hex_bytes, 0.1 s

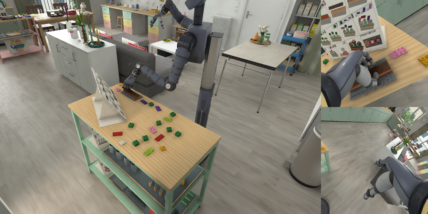R -21 429 1921, 0 100 0, -92 0 38, 96, tips 15 -12 123, 21 106 124, 4 106 125, -13 107 122, -28 104 102. L -262 851 1486, -12 98 14, 70 -1 71, 15, tips 17 -26 107, 17 -67 108, 6 -44 74, -10 -40 66, -22 -39 60. Base. Camera 893, 1 57 82, 100 -3 0

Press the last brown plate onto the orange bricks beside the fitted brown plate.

800800800800800800000800800800800800800800800800800800800800800800800800800800800800E237FC7F0801806813800800800800800800800800800800800800800
